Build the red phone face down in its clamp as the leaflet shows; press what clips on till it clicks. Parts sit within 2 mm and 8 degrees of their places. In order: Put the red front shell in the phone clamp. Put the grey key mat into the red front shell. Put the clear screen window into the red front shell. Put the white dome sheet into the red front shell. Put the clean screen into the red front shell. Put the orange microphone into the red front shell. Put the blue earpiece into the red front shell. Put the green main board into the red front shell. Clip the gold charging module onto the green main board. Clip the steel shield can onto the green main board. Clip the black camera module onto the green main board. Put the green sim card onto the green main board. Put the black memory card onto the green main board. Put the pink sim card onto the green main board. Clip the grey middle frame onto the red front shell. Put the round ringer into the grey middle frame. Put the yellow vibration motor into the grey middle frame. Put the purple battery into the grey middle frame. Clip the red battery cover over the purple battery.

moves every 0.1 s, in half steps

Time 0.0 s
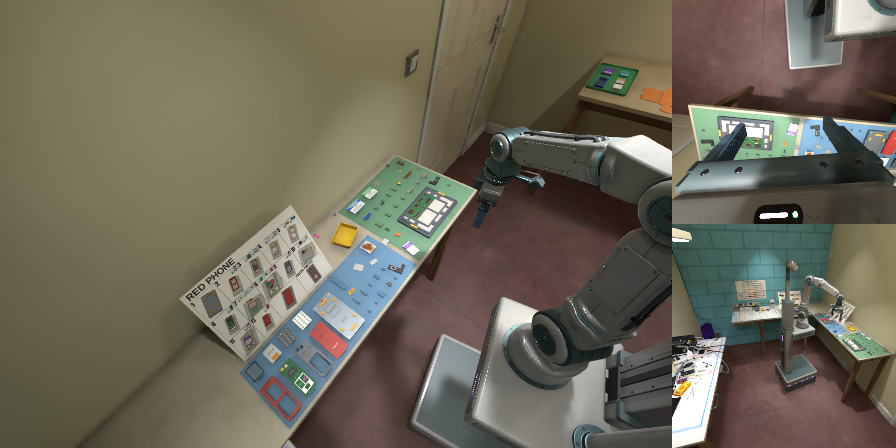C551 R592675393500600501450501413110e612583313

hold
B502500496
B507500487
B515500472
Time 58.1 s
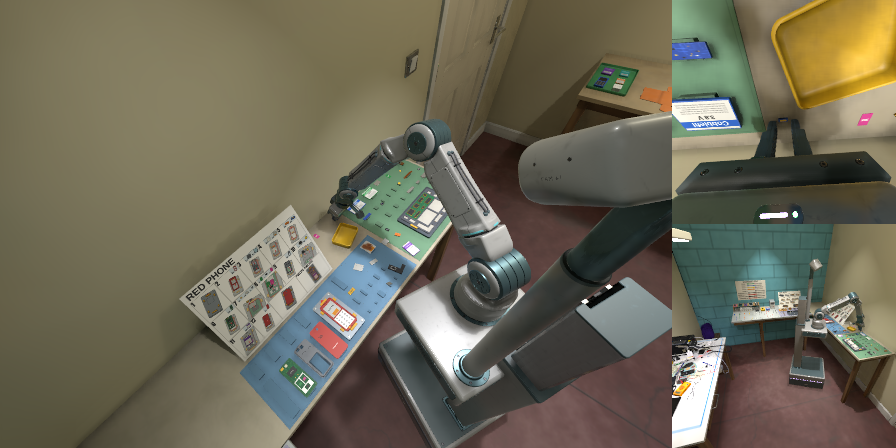C551 R481745453474594522436500423020e550626414

R506466499493500490500e531498515
R507470493484500481500
R510482493475500472500
R510492490473498469500
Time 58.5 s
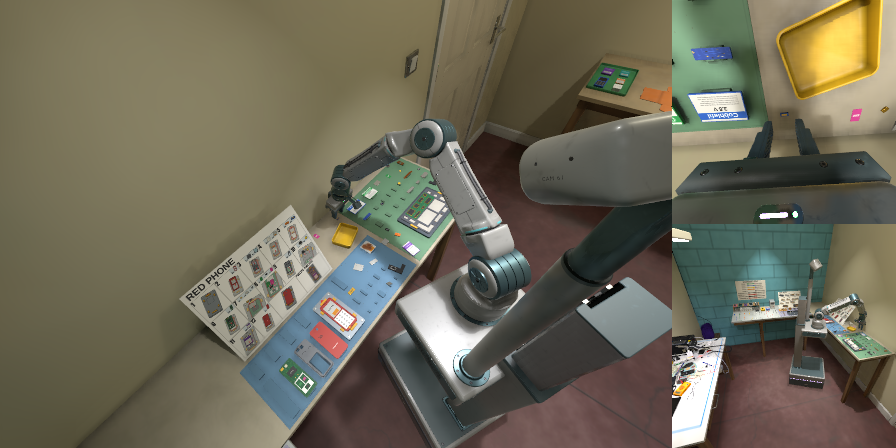C551 R483740452488599510436500423032e555628418

R510498490477498474500
R507498493484498481500
R505498496493500490500
hold
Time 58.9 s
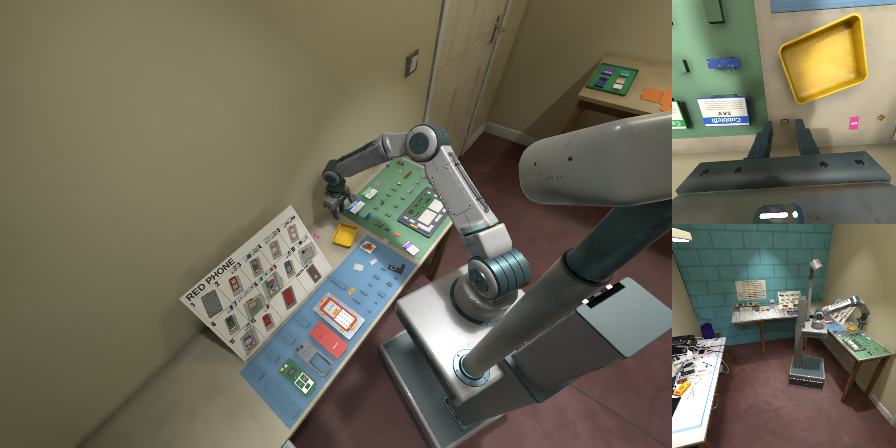C551 R484739451500600500436500423032e552634420

hold
hold
R500514500500500500489
R500528500500502500500
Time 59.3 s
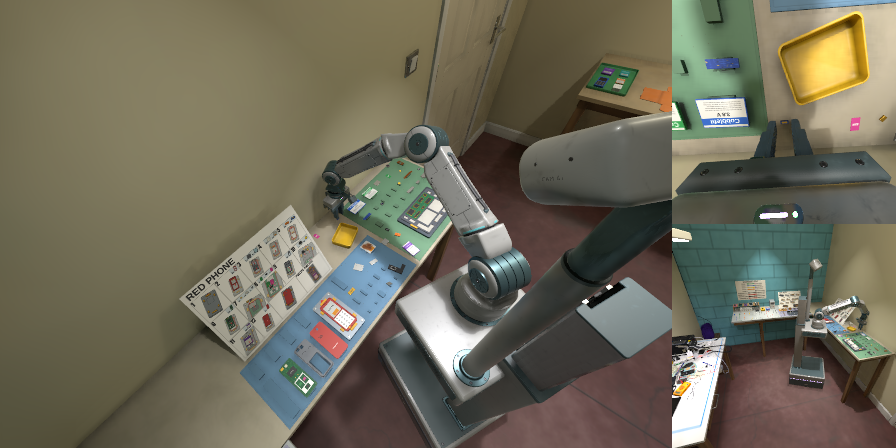C551 R484741451500600500436500423021e552635420

R500534500
R500530500
R500522500
R500516500
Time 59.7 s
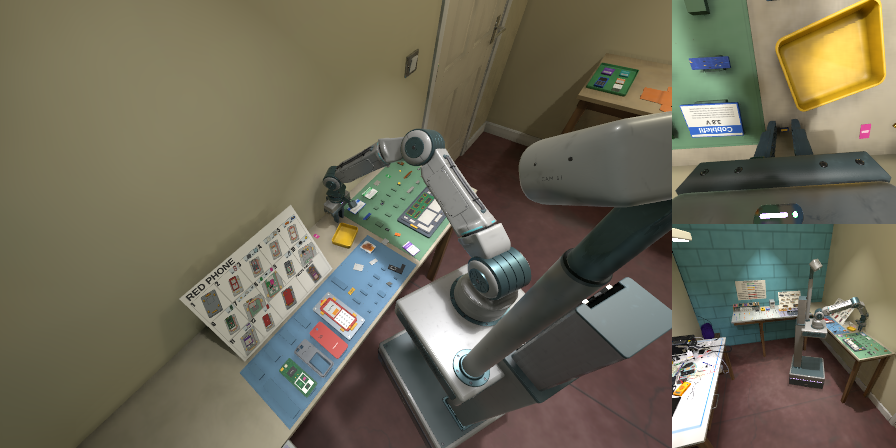C551 R484747451500600500436500423021e550638421

R500510500
R500506500
R500506500
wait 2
R500502500
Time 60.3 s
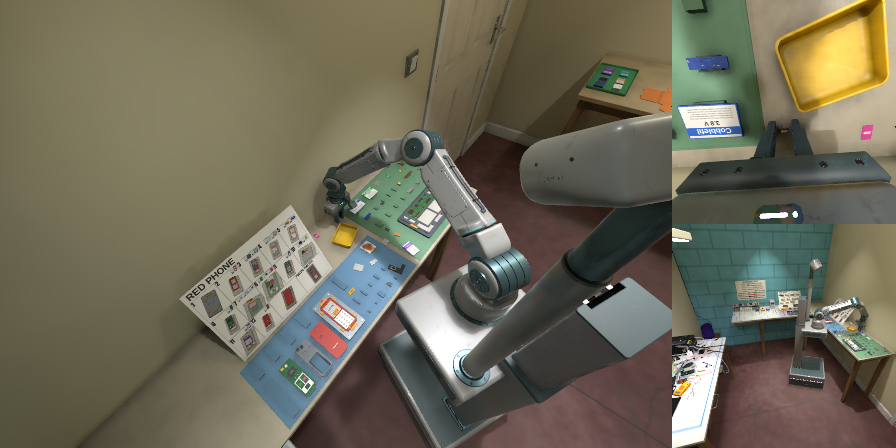C551 R484748451500600501436500423021e550639422

R500498500
hold
R500498500500500500491
hold
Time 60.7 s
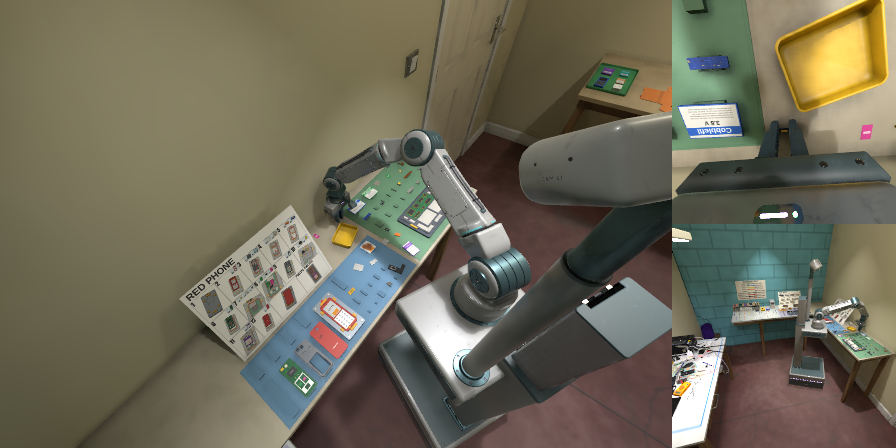C551 R484747451500600501436500423013e550638422

hold
hold
R500482500
R501462498
R501438486
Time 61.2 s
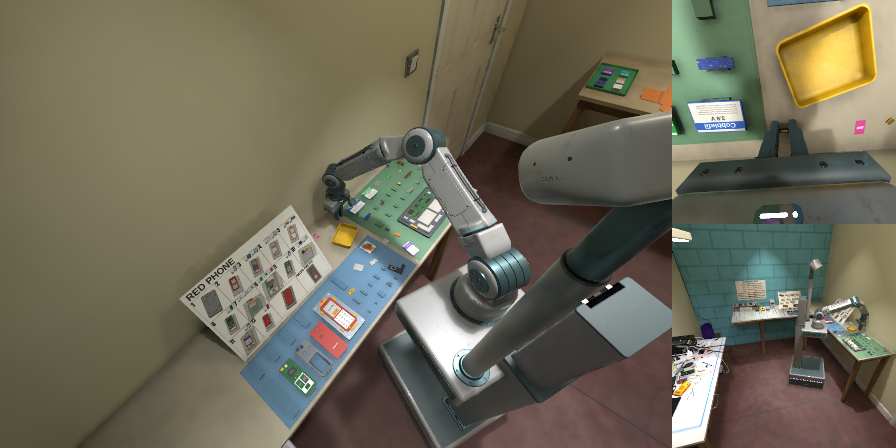C551 R484742451500600501436500423013e551636421

R502428467e520450480
R501444430
R503472396
R502492378498500499500
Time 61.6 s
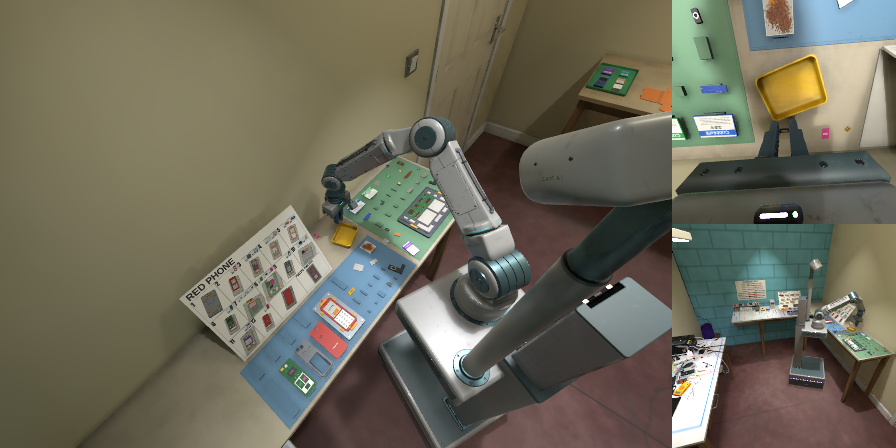C551 R484733438500600501436500423013e553624414

R503498376
R504500377
R503498376e484464454
R498498376500502500500e478470455
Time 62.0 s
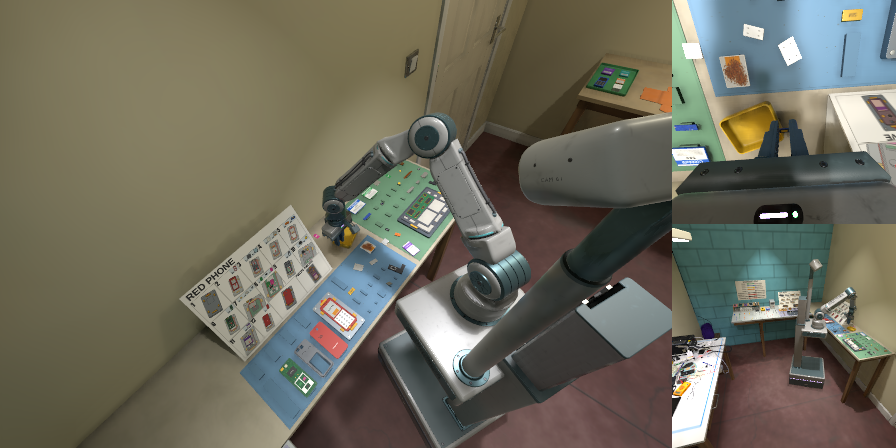C551 R485733412500600501436500424013e550615404

R492500378e471474452
R480500380
R472500381
R468500381
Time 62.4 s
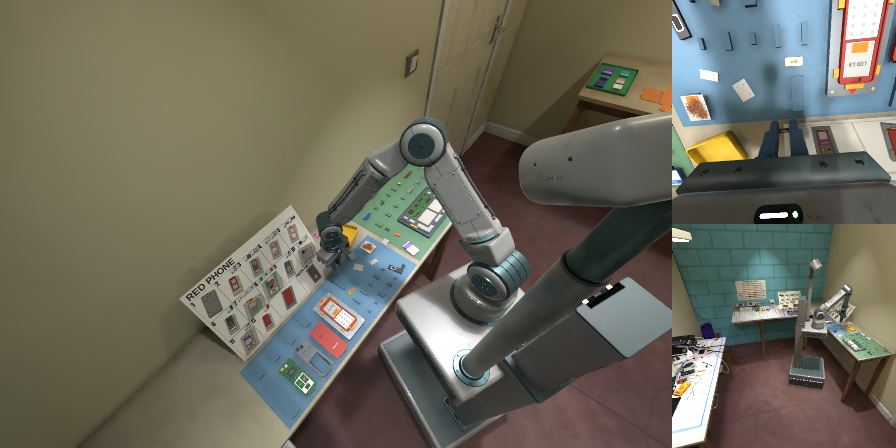C551 R480733384500600501435500424013e542611393

R468500381
R470500385
R471502393
R477516415
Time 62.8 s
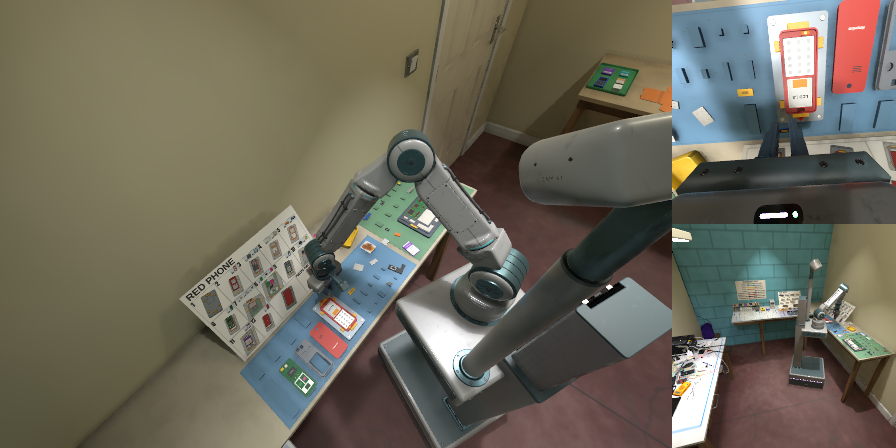C551 R474733360500600501435500424013e532611381

R484530440
R492536470e469526492
R498534489
R500522500
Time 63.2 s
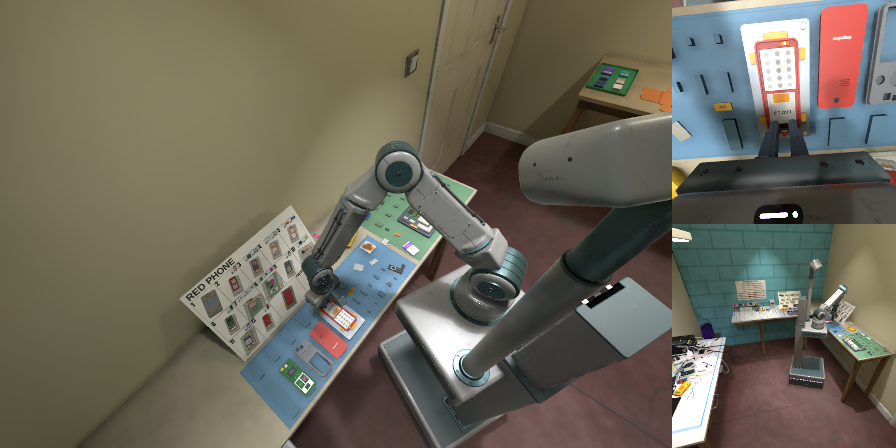C551 R472740354500600500435500424013e525615378

hold
hold
hold
hold
R500504500
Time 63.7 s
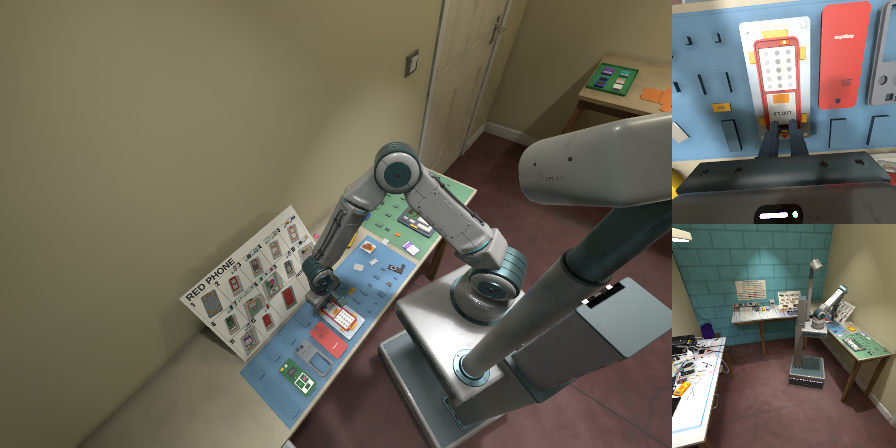C551 R472741354500600500435500424013e525616378

R500508500500502500500
R500510500
R502510501
R502506501
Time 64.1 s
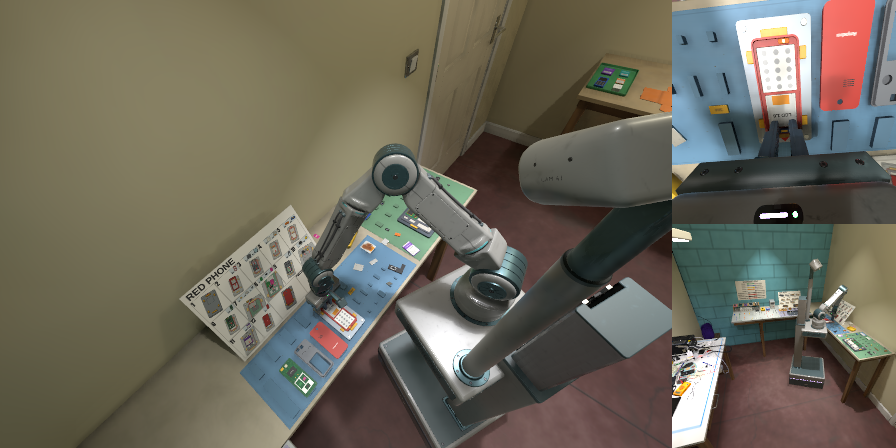C551 R472743354500600500434500425013e524617378

hold
hold
R500500500500500500505
hold
hold
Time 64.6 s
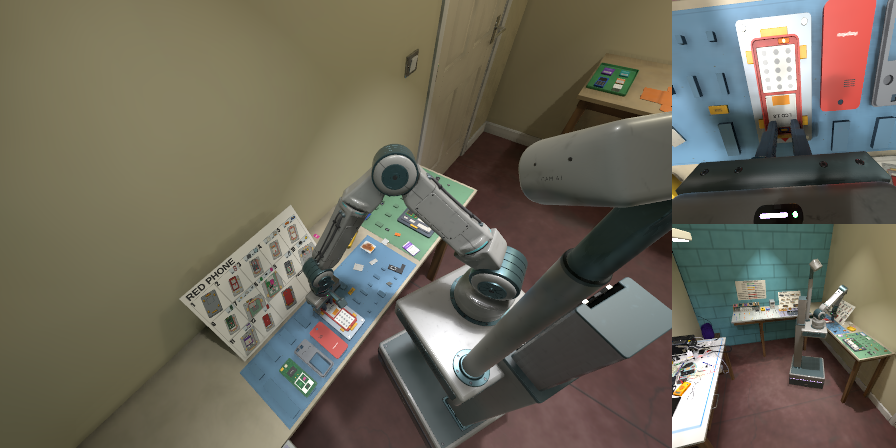C551 R472743354500600500434500425018e524617378

hold
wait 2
R500482500
R497464493500500500540
R488450469500500500540
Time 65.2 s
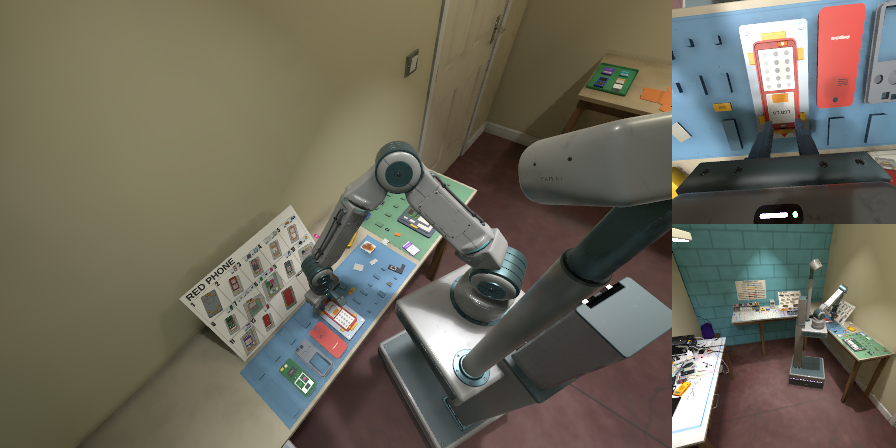C551 R472739354500600500434500425030e525615377

R477452439500498500537
R464468410
R456488390500498500500
R452500382
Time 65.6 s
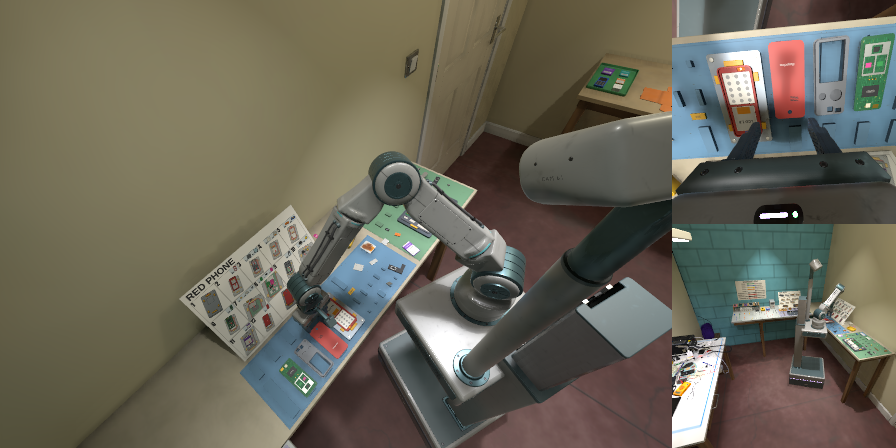C551 R464733334500600500435500424067e522614368

R453500380500498500500e452536441
R455500381500498500500
R454502383500498500500
R458506394500498500500
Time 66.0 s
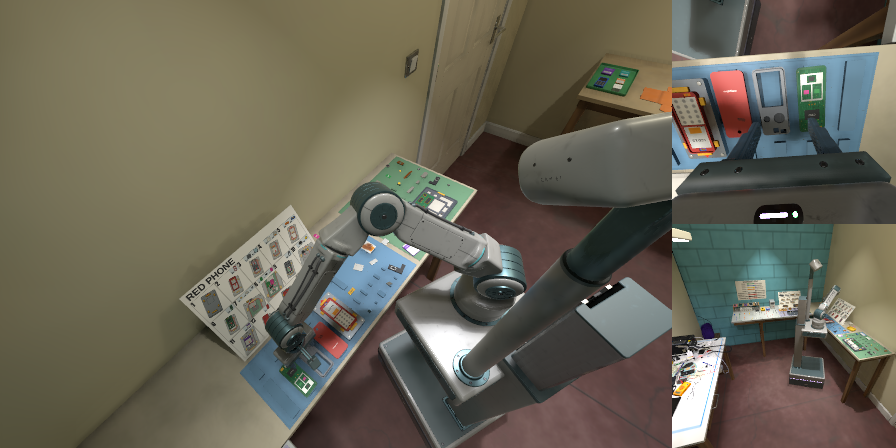C551 R454733309500600500436501423067e512622355

R467510412
R480520449499498502500
R491528479
R498522496
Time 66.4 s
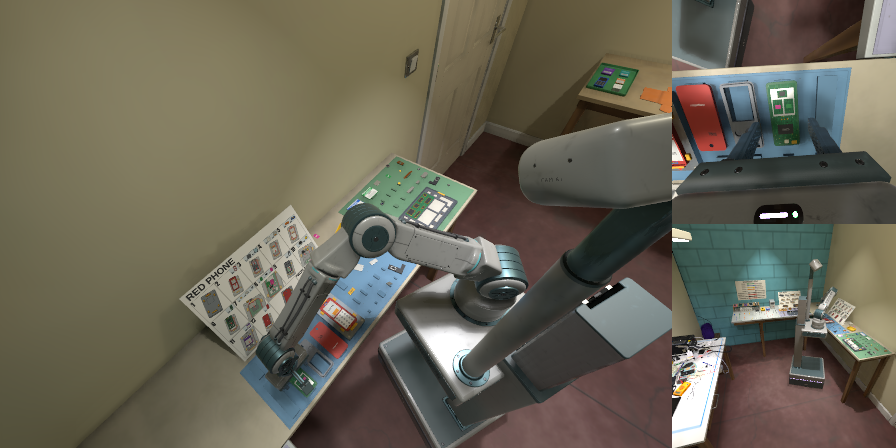C551 R451737300500600500437500422067e507629346

hold
hold
R500500500
R500502500500500500489
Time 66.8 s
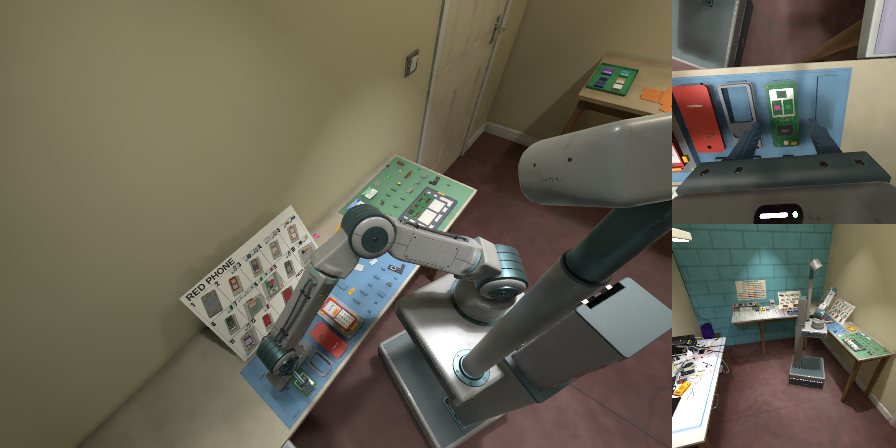C551 R451738300500600500437500422067e506630346

R500512500
R500522500
R500528500
R500526500
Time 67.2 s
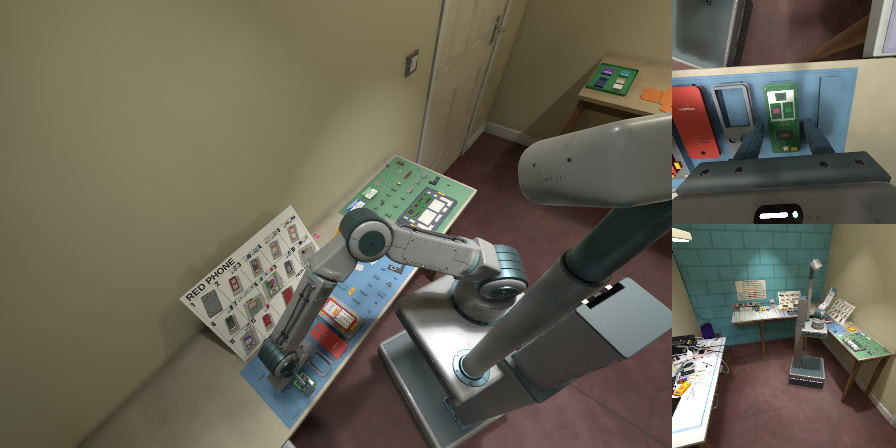C551 R450742300500600500437500422056e505632345

R502522501
R500518503
R502510501
R500504500
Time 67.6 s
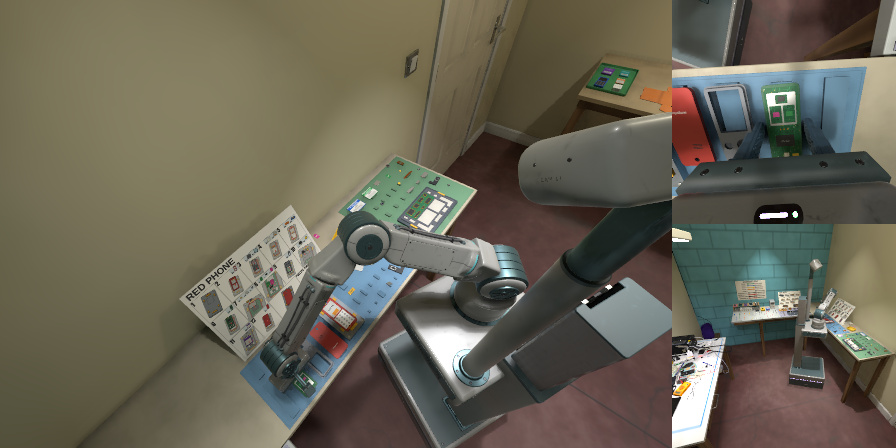C551 R451746300500600500437500422056e504634345

hold
hold
R500498500500500500491
hold
hold
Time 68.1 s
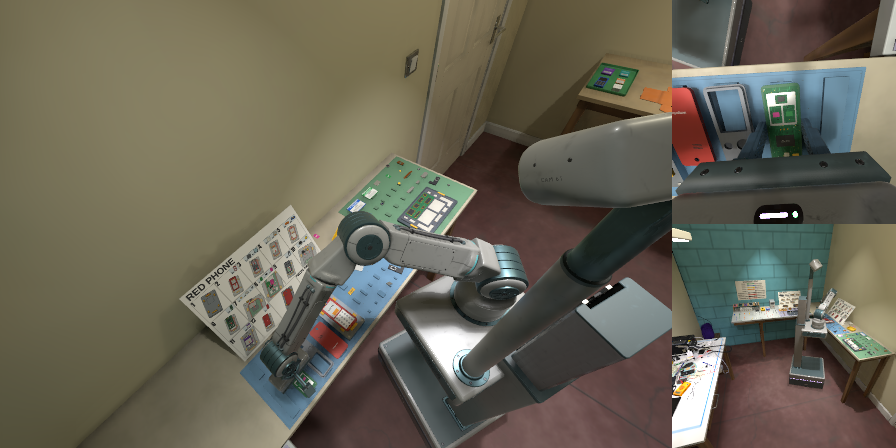C551 R450745300500600500437500422049e504634345

R502500501500500500497
hold
hold
hold
R500480500
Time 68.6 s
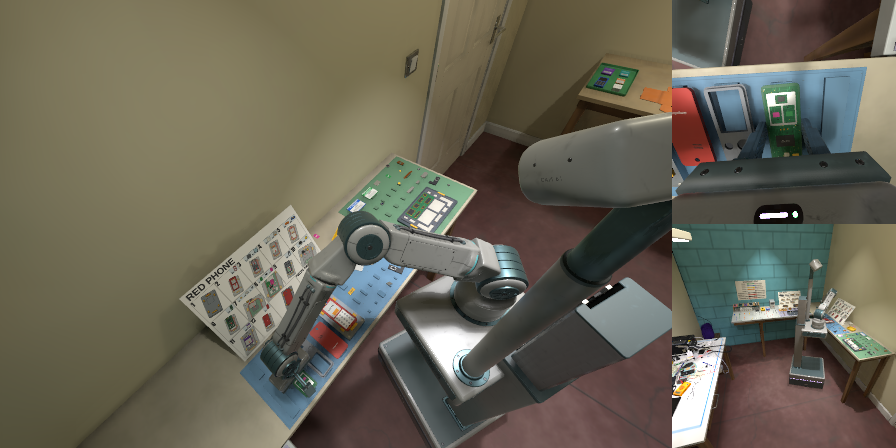C551 R451746300500600500437500422049e504634345

R502460504e512478514
R517438524e525456530
R533436551
R553454580500502500500
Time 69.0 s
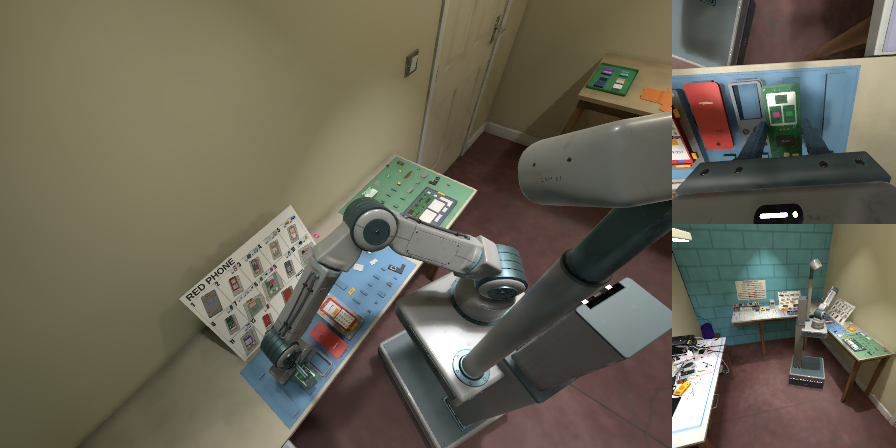C551 R454735305500600500437500422049e509625350

R568482601
R574498610498502499500
R574500613498504499500
R574500613e559460562
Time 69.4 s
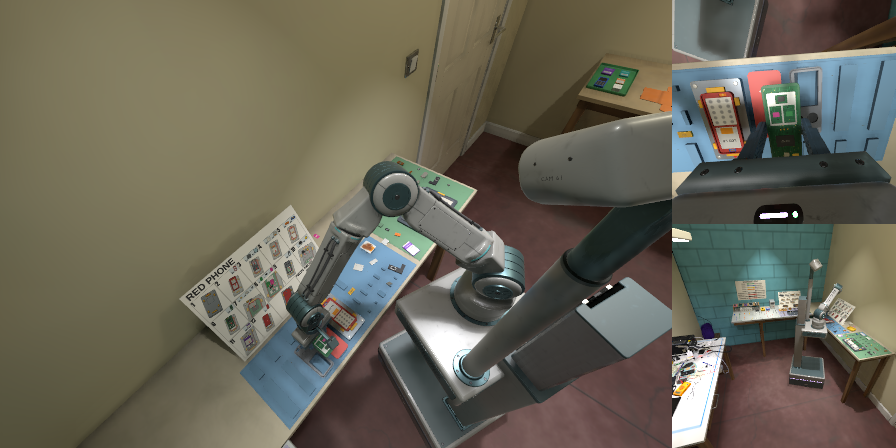C551 R468733326499600499435499424049e521613363

R572502606501502498500e555466557
R559514586501502498500e538480542
R542526562e517496527
R523538534e495510514
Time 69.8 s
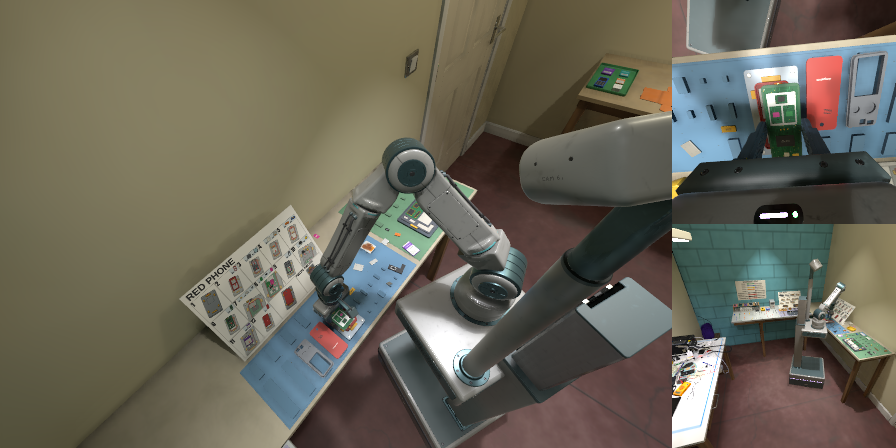C551 R480735345500600500434500425049e529609372

R509538514e482516504
R503524502e486512499
hold
hold
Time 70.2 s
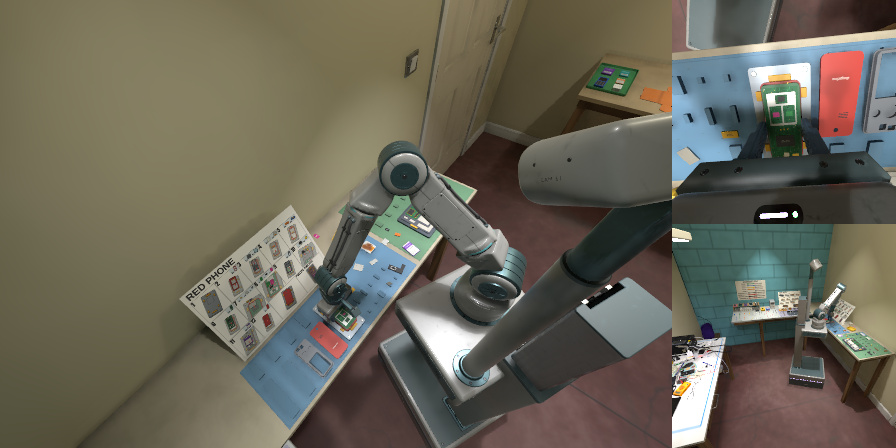C551 R482741346500600500434500425049e527611373

R500500500
hold
R500506500
R500508500
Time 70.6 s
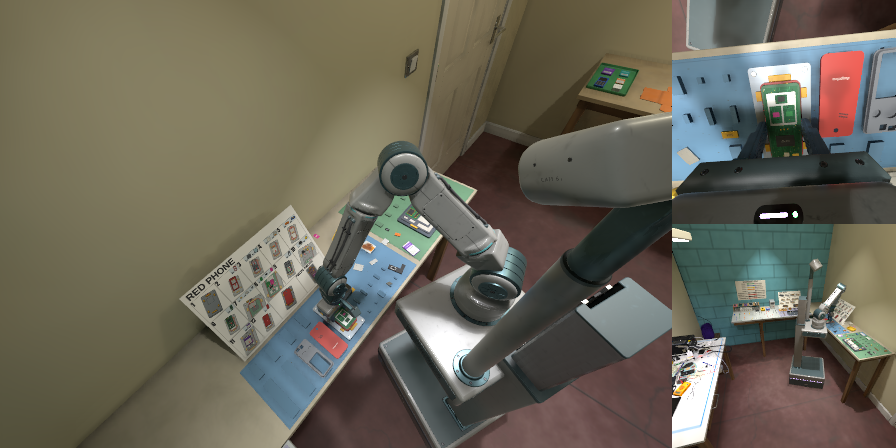C551 R482741346500600500434500425049e526612373

R500508500
hold
R500500500
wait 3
R500500500498500499500
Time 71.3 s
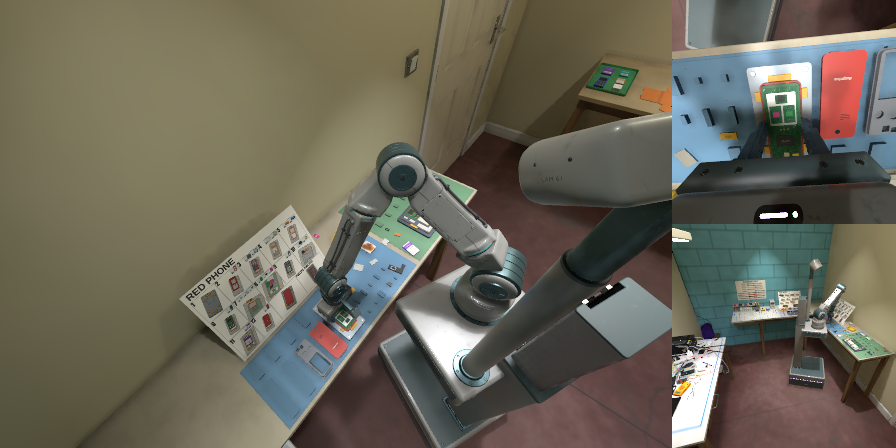C551 R482742347500600500434500425049e526612372

hold
hold
R500500500500500500505
hold
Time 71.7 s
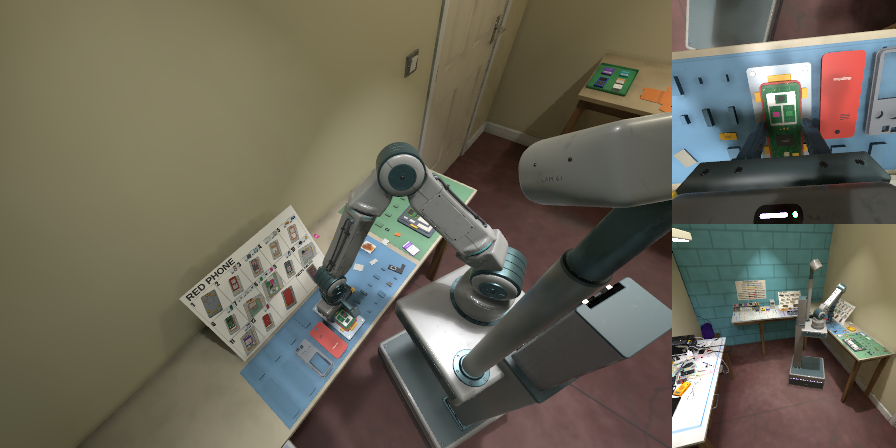C551 R482742346501600499434500425054e526613373

hold
hold
R499480502
R500462510500498500474
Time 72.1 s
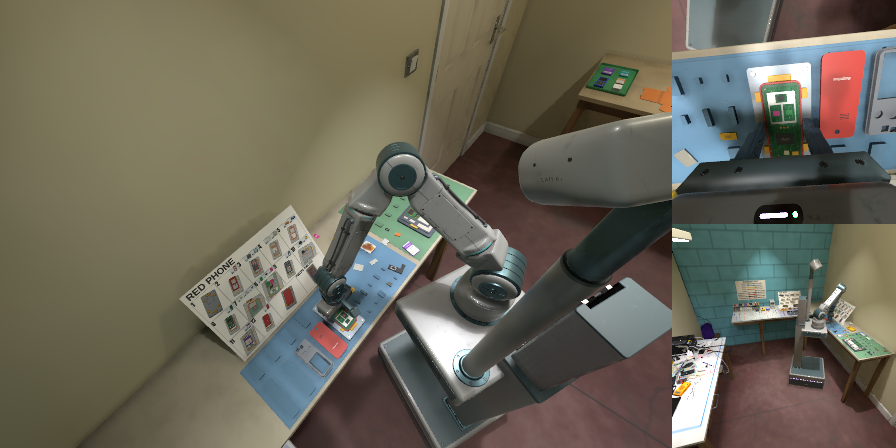C551 R482742346501600499434500425054e527612373

R502452541504488505500
R502458576507476510500
R502474607510464517500
R501490626510458520500
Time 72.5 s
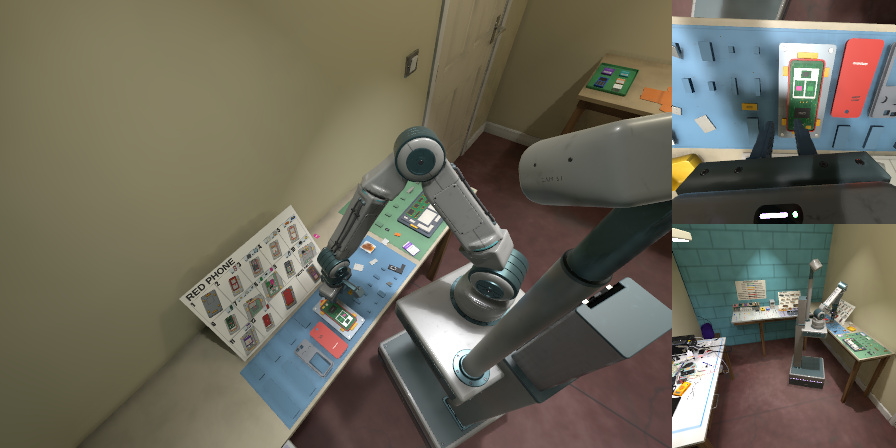C551 R482733360493600503447499415028e537606378

R499498635510456520500e552496557
R494498636509456521500e553504567
R493500633508456523500e557514578
R488498629507456525500
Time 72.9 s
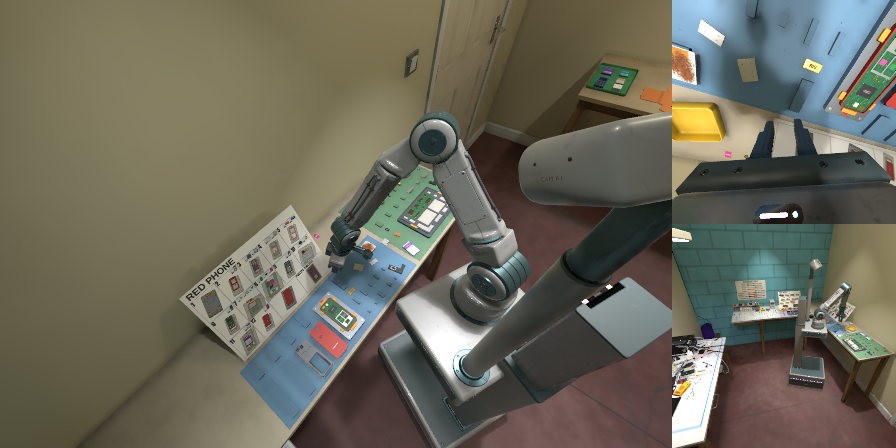C551 R481732388477597505477500403028e548606392

R467498621504456525500
R438498610501456526500
R411498593498458523500
R395498577498462520500
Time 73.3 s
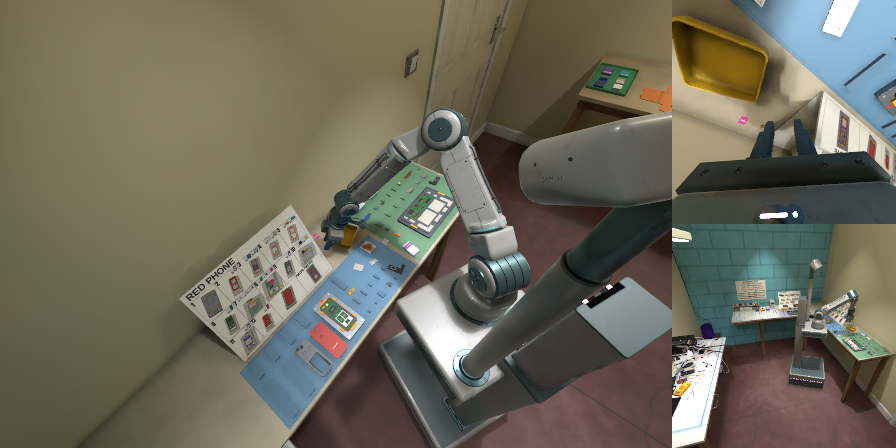C551 R470732411461592496508499400028e560622416

R404506559499468519500
R422518540499474514500
R455530522499486509500
R480536508
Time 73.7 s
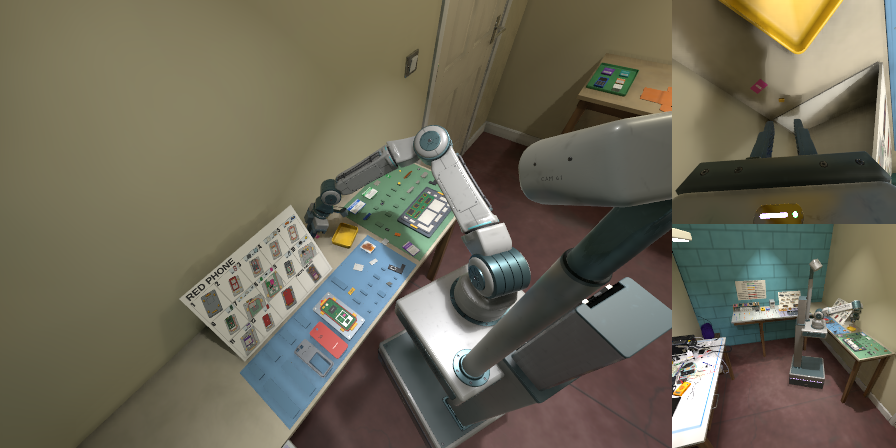C551 R454734421454588488525500403028e559643428

R496524499
R500508497502500501500
hold
R500500500
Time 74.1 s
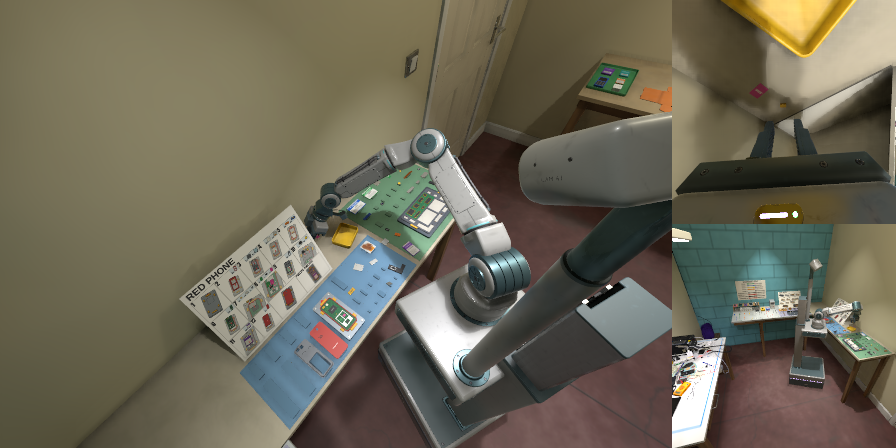C551 R453738421453587487526500403028e558645428

R500502500500500500488e502508504
R500514500
R501526498
R500530497
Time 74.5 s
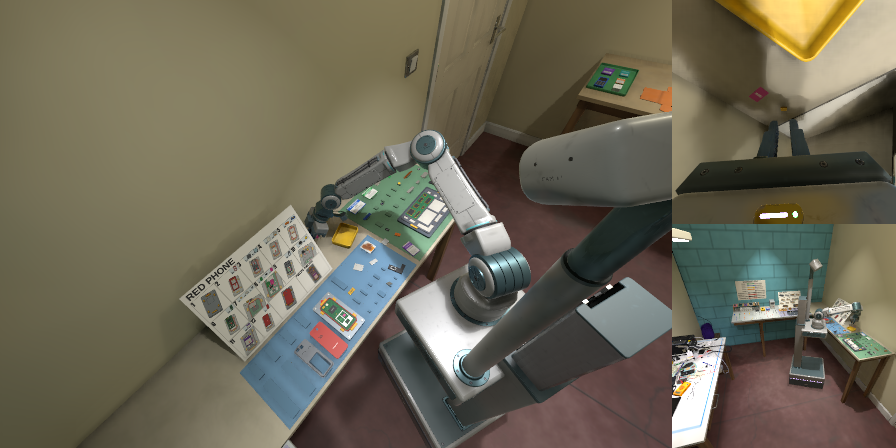C551 R453741421453587487526500403016e557647428

R501528498
R502522501
R500514500
R498510499
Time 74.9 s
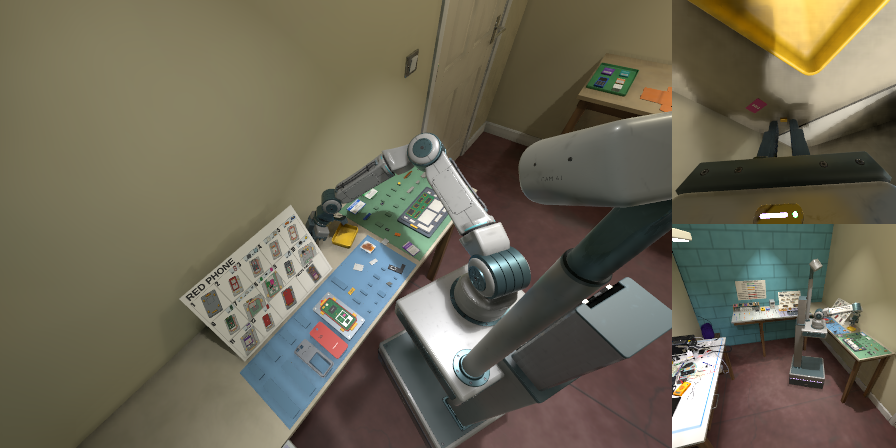C551 R453746421453587487526500403016e556649429

R500508500
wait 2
R500502500
R500500500
hold
R500500500500498500494
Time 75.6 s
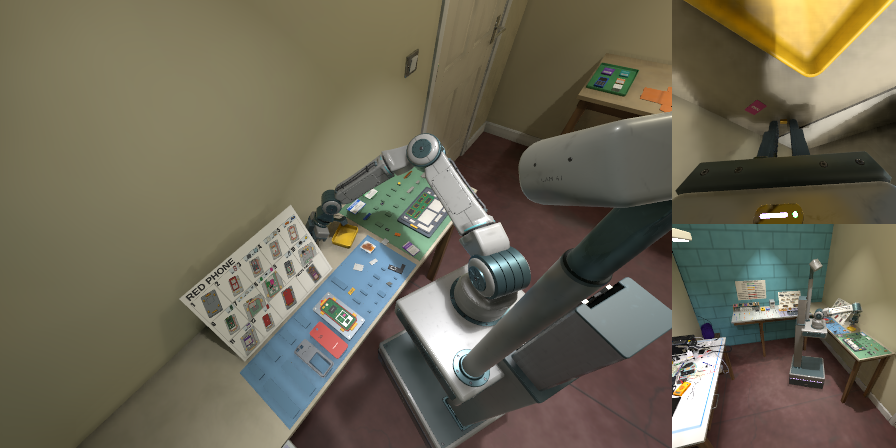C551 R453746421453587487526500403015e556650429

hold
hold
R500500500500500500497
hold
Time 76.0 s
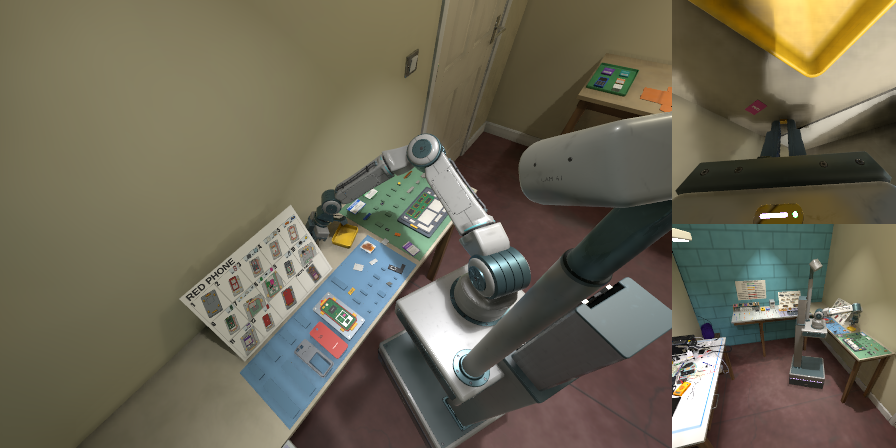C551 R453746421453587487527500404009e556650429

hold
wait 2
R503484500
R507472500500504500500
R525474510500520500500
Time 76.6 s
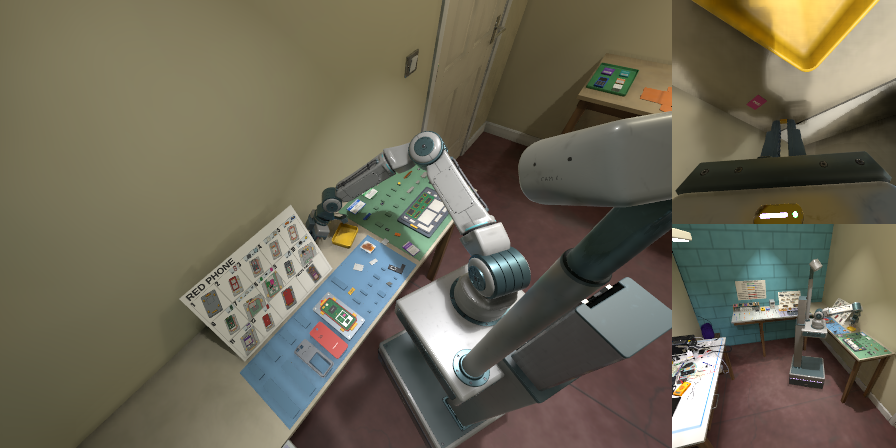C551 R454743421453587488524500403009e557648429

R545488520500538503500
R559496525500546503500
R559500520499544504500
R543506516499532502500
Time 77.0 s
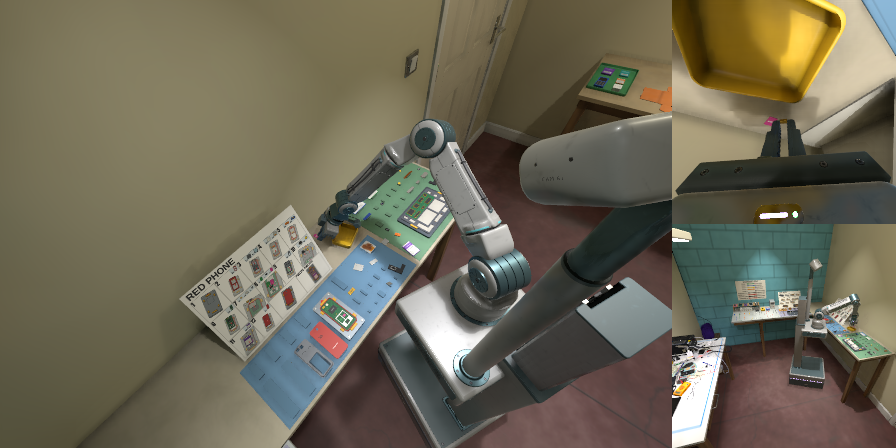C551 R464742425449586502497500400009e555629418

R525510510500520500500
hold
R503504502500502500500
R502500501
